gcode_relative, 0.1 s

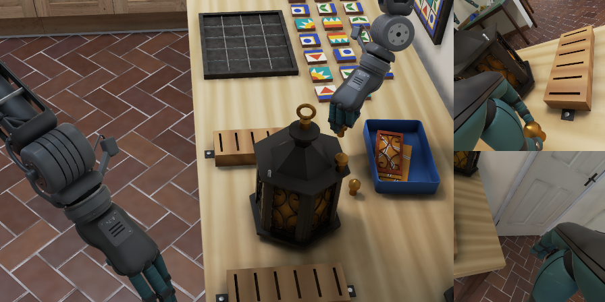R 265 -260 1005, 1 0 -100, 98 17 1, 96, tips 15 -12 123, 21 106 124, 4 106 125, -13 107 122. L 145 343 882, 1 0 -100, -7 100 0, 10, tips 15 -29 124, 16 -63 125, 7 -43 68, -10 -40 60. Base. Camera 733 -498 1752, -55 47 -69, 65 76 0

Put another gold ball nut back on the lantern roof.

T2 G91 G1 X0.2 Y-13.2 Z19.3 A0.1 B-0.1 C-2.9 S0.0
T2 M100 (middle) 0.0 0.0 -1.0
